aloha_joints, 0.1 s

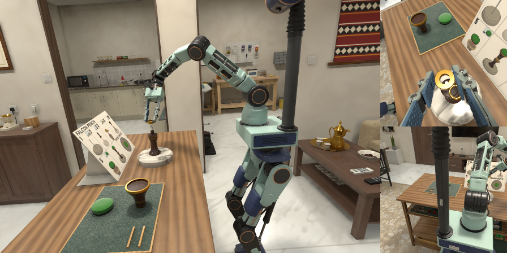R joints -2 45 -43 85 -113 -92 -132, 577 -56 247, 16 67 -72, 97 -24 -1, 36. Torso joints 407. Camera 397 1028 525, -3 -95 -30, -100 5 -6
[-0.031, 0.779, -0.755, 1.488, -1.967, -1.598, -2.308, 0.26, 0.407]

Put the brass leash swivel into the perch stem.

[-0.034, 0.786, -0.749, 1.516, -1.957, -1.570, -2.343, 0.18, 0.407]
